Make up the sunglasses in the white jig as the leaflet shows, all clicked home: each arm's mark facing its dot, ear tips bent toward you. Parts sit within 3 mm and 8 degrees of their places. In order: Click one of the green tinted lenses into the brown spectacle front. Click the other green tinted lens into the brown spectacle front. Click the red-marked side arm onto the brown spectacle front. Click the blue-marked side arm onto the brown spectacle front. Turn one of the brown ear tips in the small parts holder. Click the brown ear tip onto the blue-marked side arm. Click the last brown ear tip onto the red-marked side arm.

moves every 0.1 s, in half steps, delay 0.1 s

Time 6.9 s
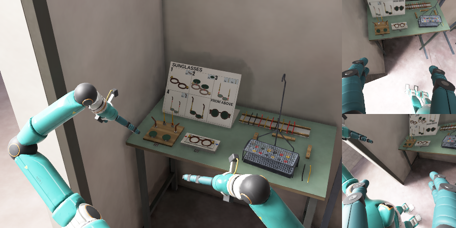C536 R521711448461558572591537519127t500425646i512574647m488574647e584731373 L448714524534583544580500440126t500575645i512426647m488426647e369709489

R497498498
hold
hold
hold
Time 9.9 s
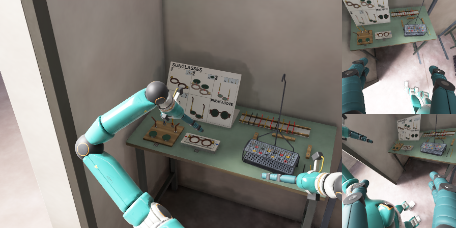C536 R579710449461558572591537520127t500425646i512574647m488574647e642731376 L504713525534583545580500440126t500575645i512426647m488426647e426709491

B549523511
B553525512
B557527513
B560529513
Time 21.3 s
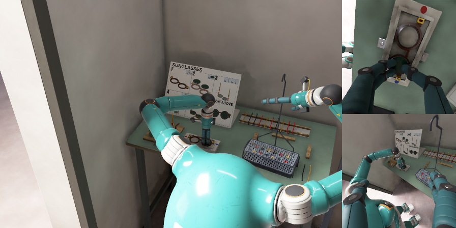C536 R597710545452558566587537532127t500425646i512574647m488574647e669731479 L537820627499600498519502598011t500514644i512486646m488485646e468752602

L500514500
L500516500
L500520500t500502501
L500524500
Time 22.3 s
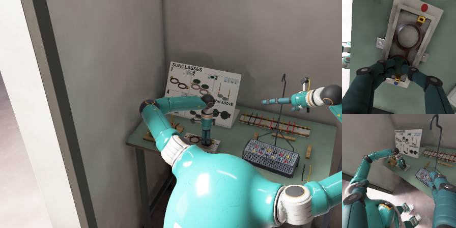C536 R597710544452558566587537532127t500425646i512574647m488574647e669731479 L537822627500600498519502598014t500514644i512484646m488483646e468753602

L498522499i500506499
L499502497t500501500i500499500m500499500
L493478495499502502500t500516503i500484502m500485502
L473450504510504500500t500526503i500476502m500476502
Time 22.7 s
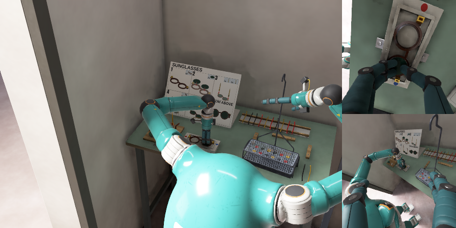C536 R597710545452558566587537531127t500425646i512574647m488574647e669731479 L537822627499600498520503598009t500512643i512487645m488486645e468753602

L446436512520506499500t500522502i500480501m500480501
L414452519532508500500
L393474526540510501500i500495500
L383482529535512502500
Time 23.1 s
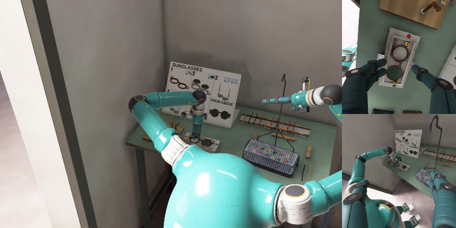C536 R597710544452558566587537532127t500425646i512574647m488574647e669730479 L523811631500599516524484596055t500537646i512465646m488465646e457743596

L380484530525512502500
L382486531509512504500
L383486534495514504500
L383488536479512503500
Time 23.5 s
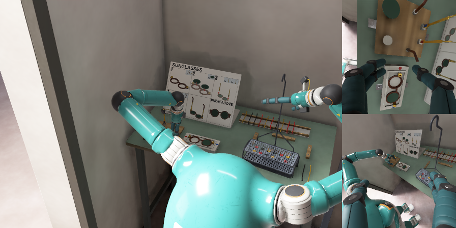C536 R597710544452558566587537532127t500425646i512574647m488574647e669730479 L497807638501596530534472590056t500537646i512464646m488464646e442726579

L383492536466512504500
L390502534462512503500
L406514531464512502500
L442528518477508501500
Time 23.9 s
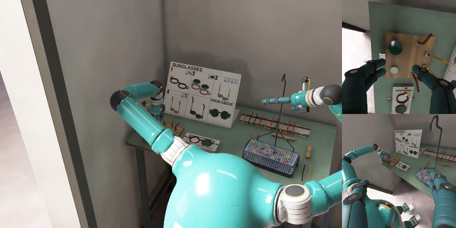C536 R597710545452558566587537532127t500425646i512574647m488574647e669730479 L472807646500600506541495591056t500537646i512464646m488464646e441724577

L476536508490504500500
L492526502
hold
hold
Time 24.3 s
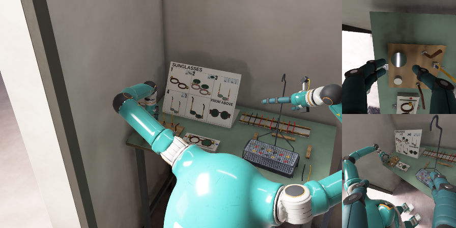C536 R597710545452558566587537532127t500425646i512574647m488574647e669730479 L467813647500600498544502590056t500537646i512464646m488464646e443730581

hold
L500516500
L500532500
L500538500
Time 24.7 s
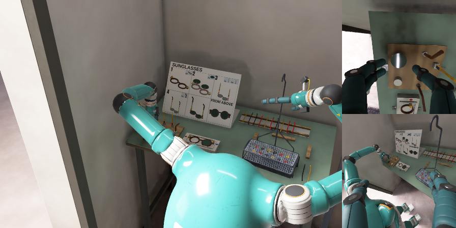C536 R597710545452558566587537532127t500425646i512574647m488574647e669730479 L467815647500600498544502590056t500537646i512464646m488464646e443730582

L497536501501500503500t500496500i500504500m500504500
L497532501t500492500i500507500m500507500
L500526500t500496499i500503500m500503500
L500516500t500497500i500502500m500502500
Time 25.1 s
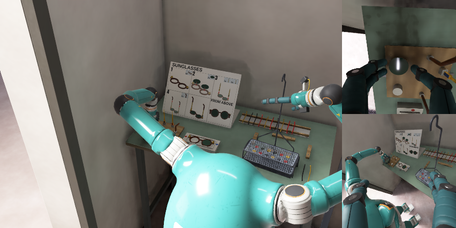C536 R597710545452558566587537532127t500425646i512574647m488574647e669730479 L467821647499600498544502590050t500534646i512467646m488467646e443733583

Lt500495500i500505500m500505500
Lt500496500
Lt500496500i500505500
Li500501500m500501500
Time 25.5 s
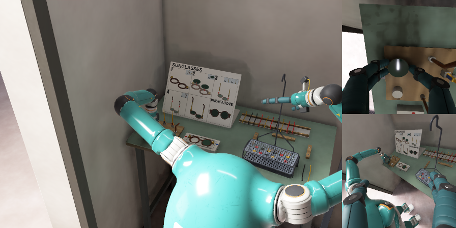C536 R597710545452558566587537532127t500425646i512574647m488574647e669730479 L467823647498600498544502590041t500529646i512472647m488471647e443734584

Lt500493498i500503499m500504499
L501496498t500490497i500505498m500507498
L504480498i500506498
L512462493t500490498i500507499m500509499
L535460478
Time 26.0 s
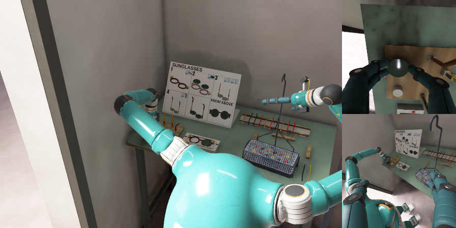C536 R597710545452558566587537532127t500425646i512574647m488574647e669731479 L467822647498600498544502590039t500528645i512472646m488471646e443733583

L564466459
L587478450498500499500m500509498
L598488448
L606492458
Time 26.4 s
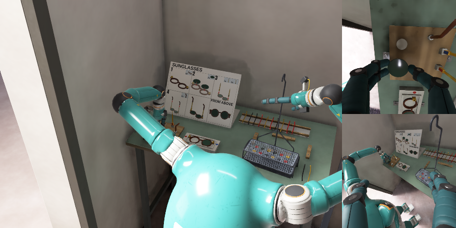C536 R597710545452558566587537532127t500425646i512574647m488574647e669730479 L479814639499600499544502590039t500527645i512473647m488471647e442729581

L610492471e525528534
L613492487498500499500e536540546
L614494500e550546554
L604504508498500499500
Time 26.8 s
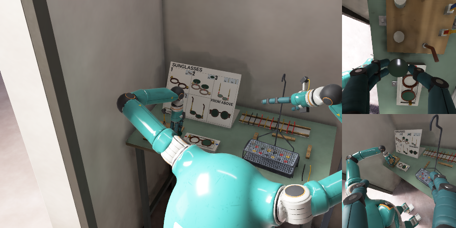C536 R597710545452558566587537532127t500425646i512574647m488574647e669731479 L503812633499600499544502590039t500528645i512473647m488471647e447734587

L588518509
L555524508
L522532503
L506524499
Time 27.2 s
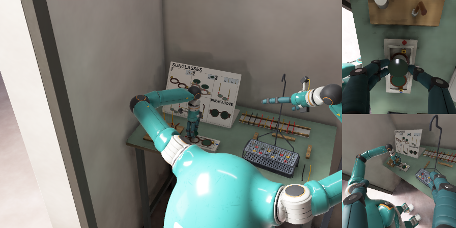C536 R597710545452558566587537532127t500425646i512574647m488574647e669730479 L522815634499600498544502590039t500528645i512473647m488471647e458743597

hold
hold
hold
L497510501
L496520502
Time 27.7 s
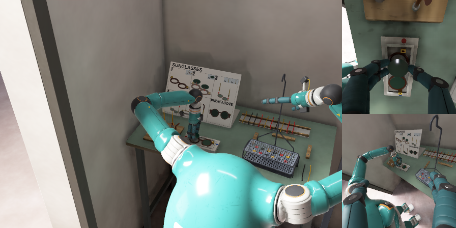C536 R597710545452558566587537532127t500425646i512574647m488574647e669730479 L523818634499600498544502590039t500528645i512473647m488471647e459745597

L497522501
L497518501t500493498i500505499m500506498
Lt500498500i500502500m500502500
Lt500501500i500499500m500499500
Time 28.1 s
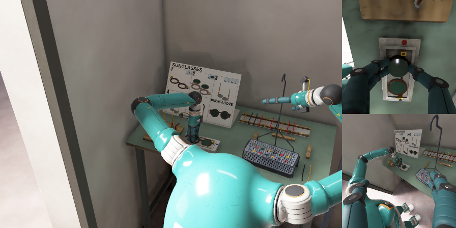C536 R597710545452558566587537532127t500425646i512574647m488574647e669731479 L522822634500600498545502590039t500527645i512473647m488471647e459746597

Lt500503500i500498500m500498500
Lt500504500i500497500m500497500
Lt500504500i500497500
L500502500
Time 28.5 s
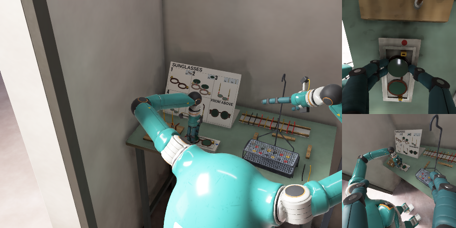C536 R597710545452558566587537532127t500425646i512574647m488574647e669731479 L522822634500600498545502590043t500529645i512470647m488468647e459746597

Lt500504501i500499500
Lt500497501i500505500m500505500
L500498500t500489501i500512500m500513500
L500496500t500488500i500512500
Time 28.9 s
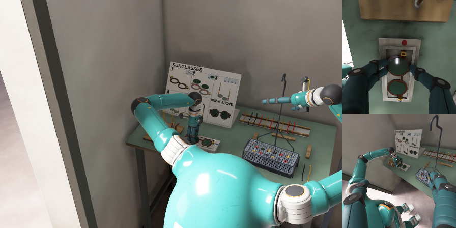C536 R597710545452558566587537532127t500425646i512574647m488574647e669731479 L522821634500600499545501590042t500530646i512471647m488470647e459746597

L500494500t500492500i500512500m500512500
Lt500497499i500503499m500503499
Lt500493498i500505498m500506498
Lt500498499i500502499m500502499
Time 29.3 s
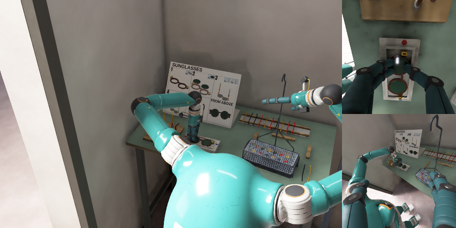C536 R597710545452558566587537532127t500425646i512574647m488574647e669731479 L522821634500600498545502590021t500519645i512482646m488481647e459746597

Lt500496499i500504499m500504499
Lt500494498i500506499m500506499
Lt500493497i500506498m500506498
Lt500502501i500498501m500499501
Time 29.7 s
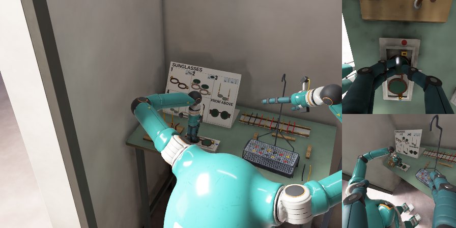C536 R597710545452558566587537532127t500425646i512574647m488574647e669730479 L522821634500600498545502590009t500513643i512487645m488487645e459746597

Lt500505503i500496502
L500504500
L500510500
L500514500
